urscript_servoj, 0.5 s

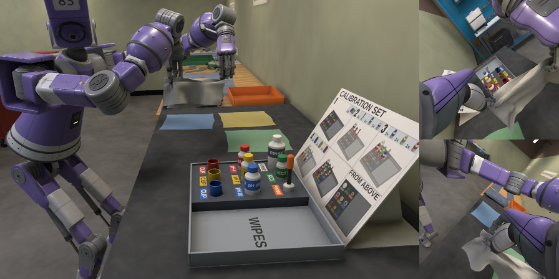R joints 115 14 -51 88 105 -97 -30, 436 58 279, 0 0 -100, -34 94 0, 0, tips 20 49 120, 19 61 124, 4 43 124, -13 49 121. L joints 129 32 -70 63 108 -85 -35, 606 121 293, 0 0 -100, -34 94 -1, 0, tips 15 -46 123, 22 -50 126, 3 -45 124, -12 -47 122. Torso joints 387. Base. Camera 904 -963 480, -29 89 -36, 95 30 -3
servoj([2.0027, 0.2390, -0.8894, 1.5444, 1.8408, -1.6855, -0.5264]) # right
rq_move(255) # right
set_thumb([0.020, 0.049, 0.120]) # right
set_index([0.019, 0.061, 0.124]) # right
set_middle([0.004, 0.043, 0.124]) # right
set_ring([-0.013, 0.049, 0.121]) # right
servoj([2.2510, 0.5586, -1.2242, 1.0985, 1.8861, -1.4892, -0.6042]) # left
rq_move(255) # left
set_thumb([0.015, -0.046, 0.123]) # left
set_index([0.022, -0.050, 0.126]) # left
set_middle([0.003, -0.045, 0.124]) # left
set_ring([-0.012, -0.047, 0.122]) # left
set_torso([0.387])
set_base([0.000, 0.000, 0.0000])

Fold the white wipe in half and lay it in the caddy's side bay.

servoj([2.0016, 0.2410, -0.8884, 1.5452, 1.8416, -1.6856, -0.5271]) # right
set_thumb([0.021, 0.075, 0.103]) # right
set_index([0.020, 0.041, 0.116]) # right
set_middle([0.005, 0.034, 0.118]) # right
set_ring([-0.013, 0.048, 0.121]) # right
servoj([2.2521, 0.5563, -1.2244, 1.0948, 1.8855, -1.4907, -0.6060]) # left
set_thumb([0.021, -0.083, 0.099]) # left
set_index([0.017, -0.023, 0.111]) # left
set_middle([0.006, -0.035, 0.118]) # left
set_base([0.028, -0.043, 0.0000])
